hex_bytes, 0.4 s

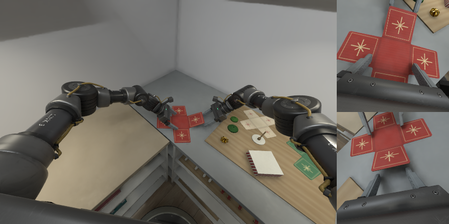R 224 602 503, -67 74 -2, -2 0 100, 70. L 42 603 501, 67 74 2, 2 0 -100, 110. Base. Camera 1420, 0 73 69, 100 0 0

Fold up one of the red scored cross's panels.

9F87F876F8008008005E4800800800800800800000800800800
